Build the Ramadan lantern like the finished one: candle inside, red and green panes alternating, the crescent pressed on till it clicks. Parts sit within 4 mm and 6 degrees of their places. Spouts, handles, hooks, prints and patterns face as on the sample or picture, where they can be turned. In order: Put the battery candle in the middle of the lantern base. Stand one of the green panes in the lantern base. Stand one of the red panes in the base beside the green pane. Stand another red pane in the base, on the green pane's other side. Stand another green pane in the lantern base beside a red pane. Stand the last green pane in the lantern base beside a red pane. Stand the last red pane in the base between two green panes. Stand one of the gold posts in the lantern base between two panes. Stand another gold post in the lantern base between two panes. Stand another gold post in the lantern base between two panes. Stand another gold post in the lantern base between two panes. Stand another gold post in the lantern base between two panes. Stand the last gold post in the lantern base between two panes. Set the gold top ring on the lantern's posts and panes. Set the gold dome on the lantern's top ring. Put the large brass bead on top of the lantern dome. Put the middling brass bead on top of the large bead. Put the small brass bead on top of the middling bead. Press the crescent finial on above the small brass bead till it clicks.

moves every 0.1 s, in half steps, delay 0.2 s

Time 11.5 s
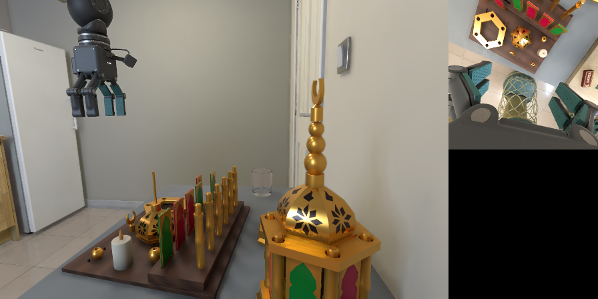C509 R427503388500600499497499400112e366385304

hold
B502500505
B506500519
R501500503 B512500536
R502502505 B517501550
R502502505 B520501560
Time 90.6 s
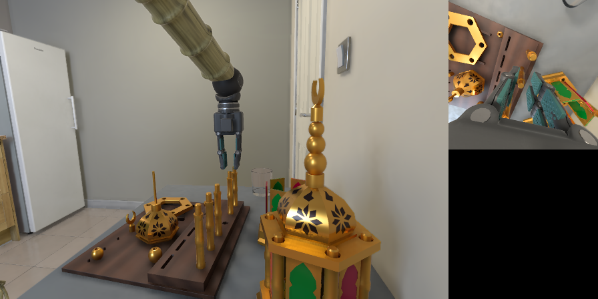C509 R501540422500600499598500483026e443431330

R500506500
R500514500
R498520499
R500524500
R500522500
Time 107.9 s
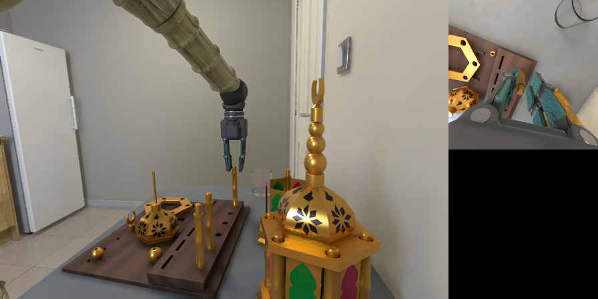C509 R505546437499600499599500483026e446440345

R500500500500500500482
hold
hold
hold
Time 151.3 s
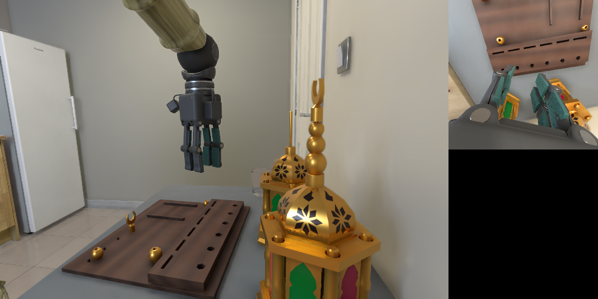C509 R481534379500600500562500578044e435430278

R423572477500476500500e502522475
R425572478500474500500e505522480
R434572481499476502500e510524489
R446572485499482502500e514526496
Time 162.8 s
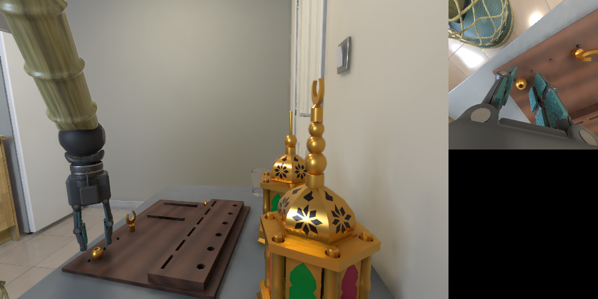C509 R421571376500600499588500548037e436422300

R500520500
R500516500
R499512502
R499508502
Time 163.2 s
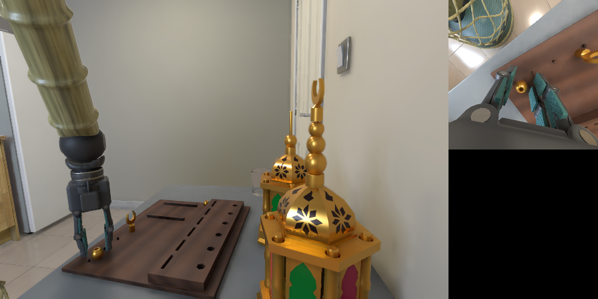C509 R421575376500600499587500548037e438424303

hold
hold
R500500500500498500482
R500500500
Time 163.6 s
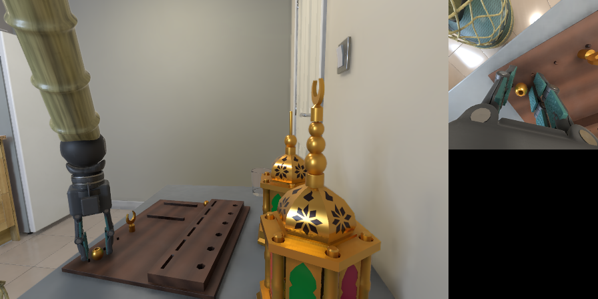C509 R421577376500600499588500548037e439425304

hold
hold
hold
hold
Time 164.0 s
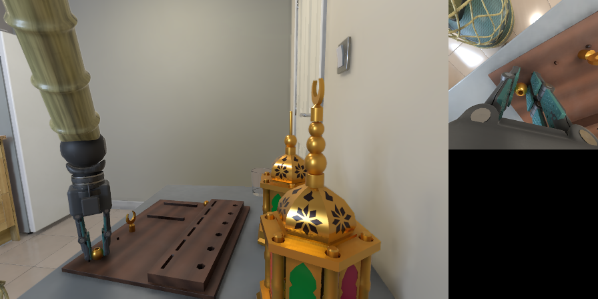C509 R421577376500600499587500549024e439425304

R500476500
R506452502e478476465
R523432506e474474448
R545422510e470476441
R566420512
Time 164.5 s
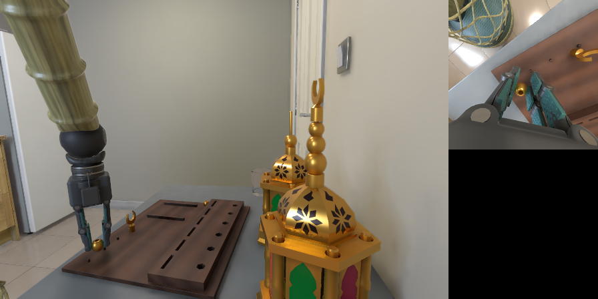C509 R424568376500600500587500549024e435420297

R575424516
R583430518
R589434518500502500500e497506471
R591438519e502510477
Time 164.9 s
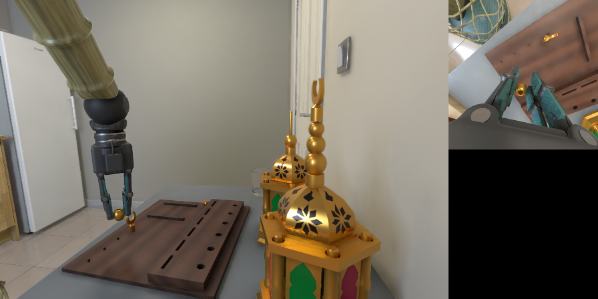C509 R440551379500600499587501549024e430417287

R591442517e501506490
R589442518e504504499
R588440520e506504506
R591442519e507504511
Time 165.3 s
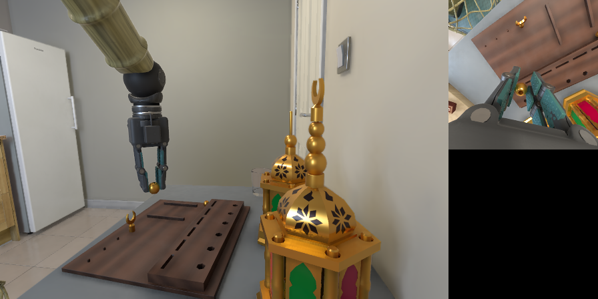C509 R460538383499600499588501548024e430420284

R591442519e509506516
R591442519
R591442519
R589442518
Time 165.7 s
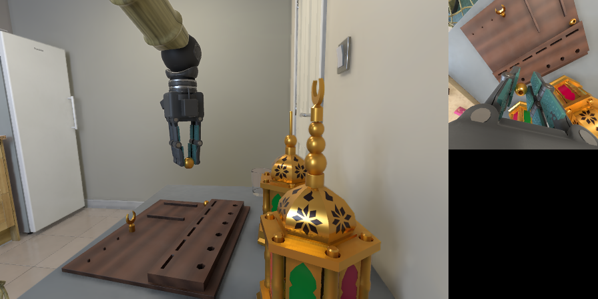C509 R480525387499600499588501548024e433421287

R589442518e516510533
R591440519e517514536
R591442519e517512542
R591442519e519512549
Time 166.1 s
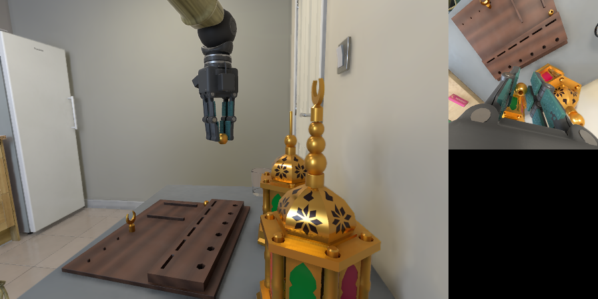C509 R500511391499600499588501548024e436423295

R591442519
R591446519
R591452519
R581464518
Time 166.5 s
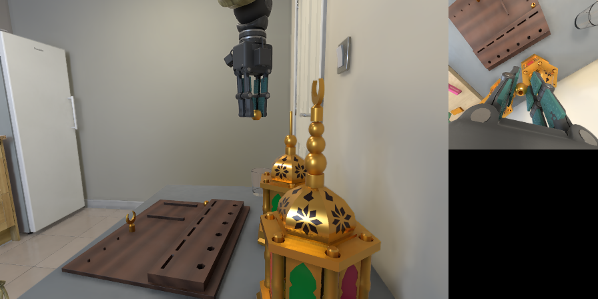C509 R520499395499600499588502548024e440426307

R569478516
R547498510e517530538
R526512505
R510512501
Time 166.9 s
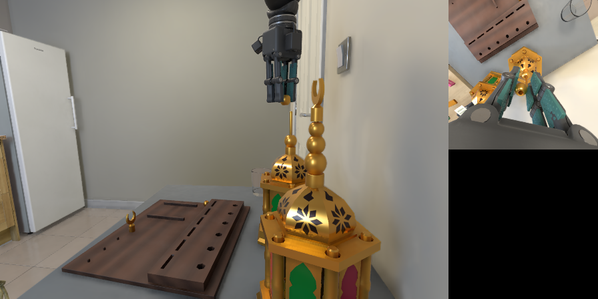C509 R535494398499600499588502548024e445433320

R502504501
hold
hold
R500504500
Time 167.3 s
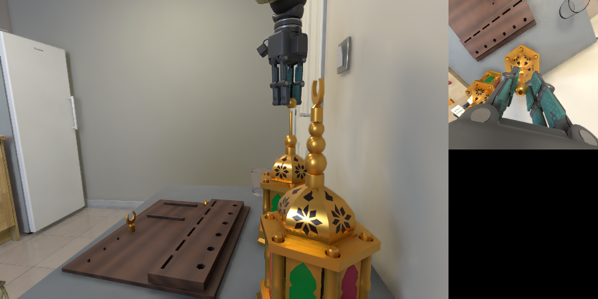C509 R537495398499600499588501548024e445434321

R499510502500498500500
R499516502
R500520500
R500528500
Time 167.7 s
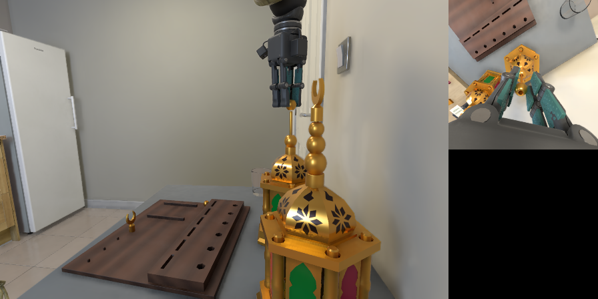C509 R537498399499600499587501549024e446435321

R500536500
R499544502
R497546501
R498540499
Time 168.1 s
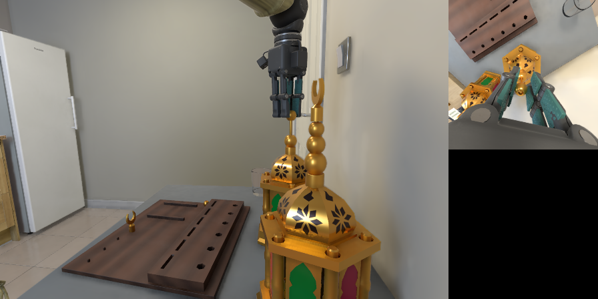C509 R537505399499600499587501549024e447437320

R500528500
R500514500
hold
hold
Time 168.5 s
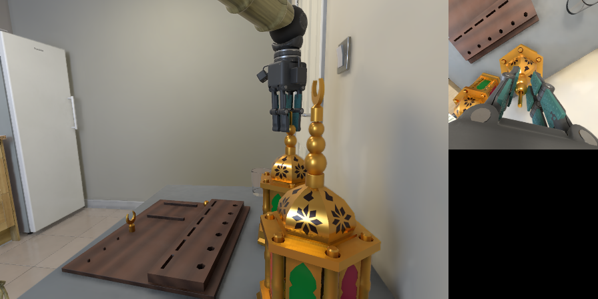C509 R537512399499600499587501549024e448439320

R500500500500500500511
hold
hold
hold
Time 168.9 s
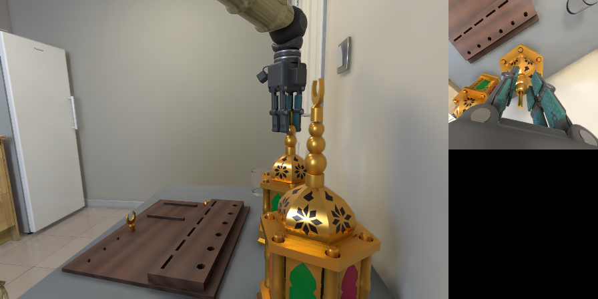C509 R537512398499600499587501549036e448439320

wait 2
R497480501e499498496
R494462506502498501500
R471472522502494501500
R445494542501490503500
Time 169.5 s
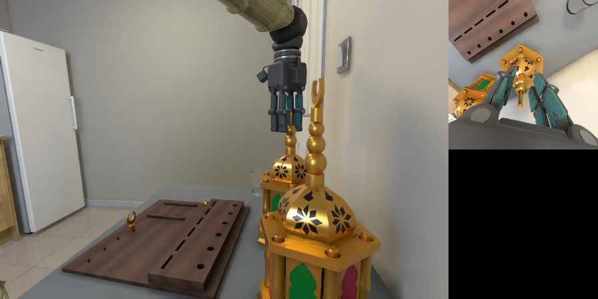C509 R537509399499600499587501549035e448438319

R441516547504482506500
R448530541506474508496
R448546539507470511500
R442556545507470511500e514530496
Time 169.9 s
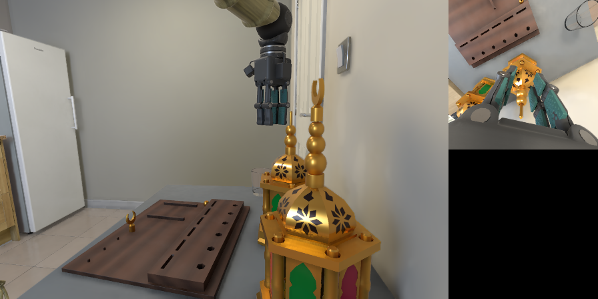C509 R526509407497600502581502558035e447436319

R438562550507474509500e515532499
R436562550506476508500e513528507
R436564550506478508500
R436564550506478506500
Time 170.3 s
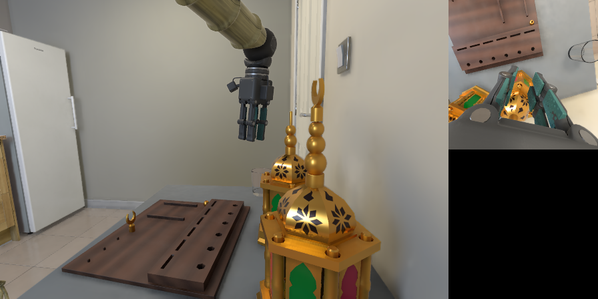C509 R513522417489599505567504574031e450442320

R436566550506478506500
R436566550506478506500
R437566548506476508500e515542522
R439564547507472509500e517550523
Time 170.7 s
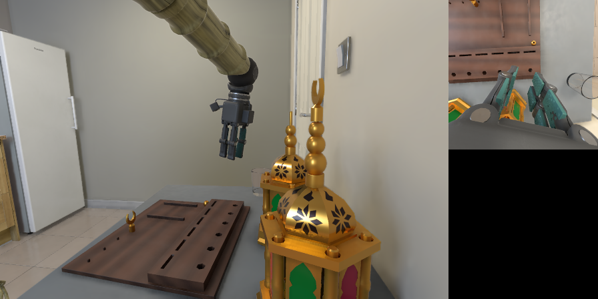C509 R499536428483598507553504585031e452448324

R447560543509470510500e515550522
R451558536507472509500e514548522
R452564534504482506500
R453572537503492503500
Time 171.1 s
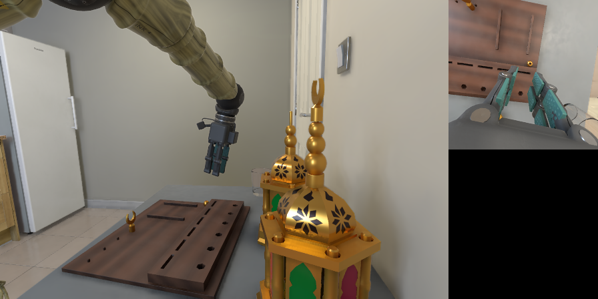C509 R487550438475597507533502594031e455459329

R462568529501496503500
R474560519501496503500
R485544512
R492530504500498500500
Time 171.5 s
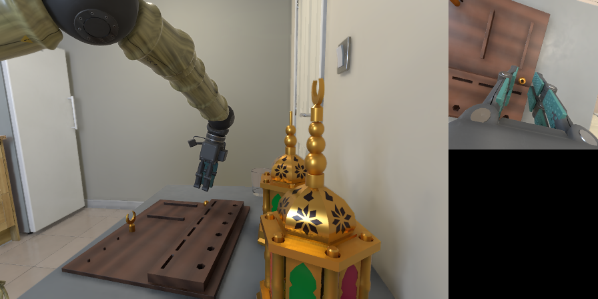C509 R478565444472596506526501596031e457466336

R497514501e503512499
hold
hold
hold
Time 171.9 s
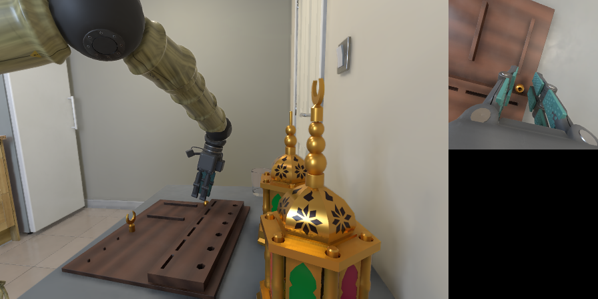C509 R476571445471596506525501597031e457469337

R500506500
R500514500
R500520500502500501500
R500522500
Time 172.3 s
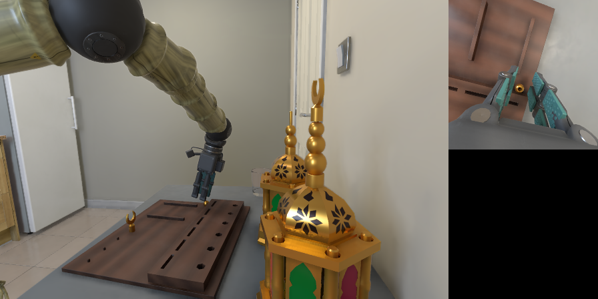C509 R476572445471596506525501597031e457470337

R500520500
R499516502
R500510500
hold
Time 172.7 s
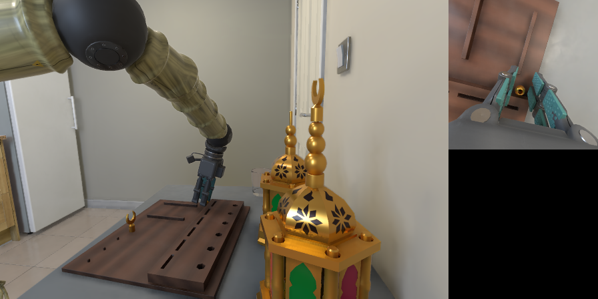C509 R476576445471595507525500597031e458472337

hold
R497498501500500500482
hold
R500500500
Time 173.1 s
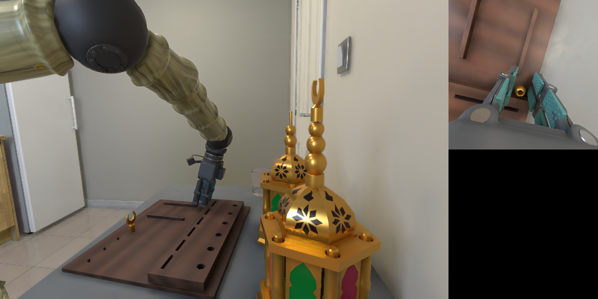C509 R476577445471595507525500597031e458473337

hold
R500500500
hold
hold
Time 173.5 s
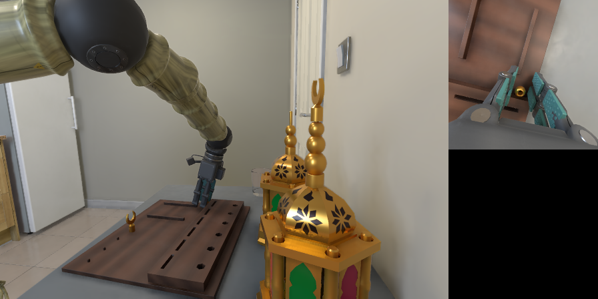C509 R476577445471595507525500597028e458473337

hold
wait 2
R500478500
R500452500
R506424494500506500500e494460481
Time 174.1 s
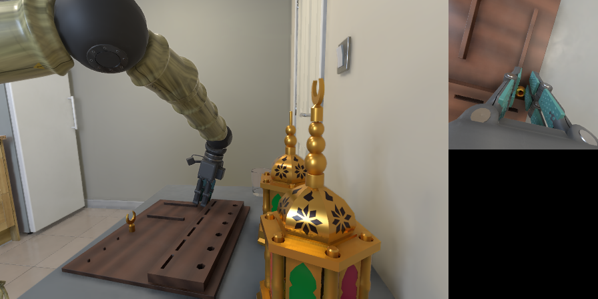C509 R476576445471595507525500597019e458472337

R518408485498510499500e492452470
R532402475500510500500e493454466
R541408468499510502500e492458463
R546420465499518502500e492464463
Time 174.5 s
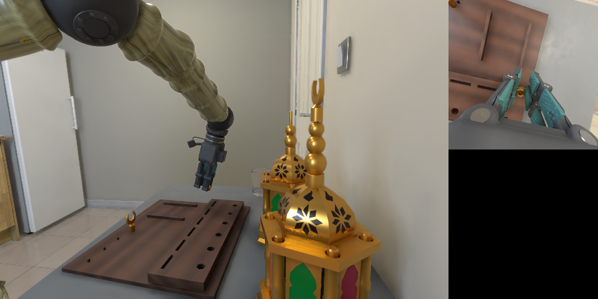C509 R480557442472596509531500595019e456462331

R545430467500528500500e490466461
R551432463500532500500
R558428457500534500500
R564428450500532500500
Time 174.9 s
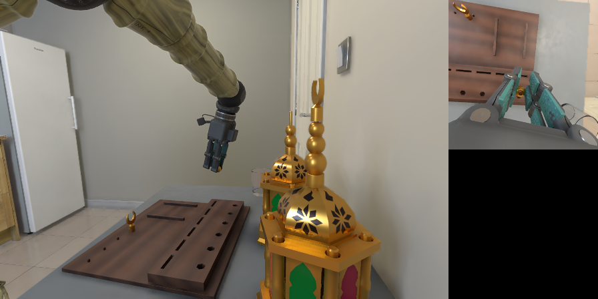C509 R491540434474595514548500588019e454454322

R567430449500528500500
R567430449500526500500
R566428451498524499500e492480474
R564428450498524499500
